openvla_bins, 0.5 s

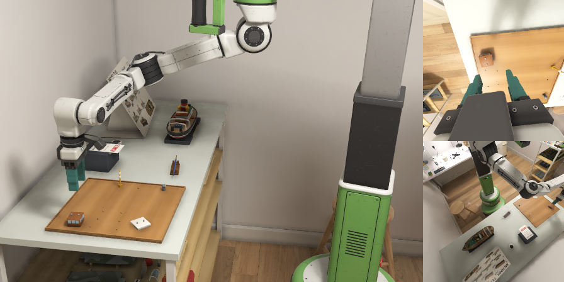R -404 122 1526, -1 92 39, 6 -39 92, 55. Base. Camera 1692, 2 -92 -39

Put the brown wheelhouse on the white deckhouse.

122 187 136 127 126 127 149 128 128 128
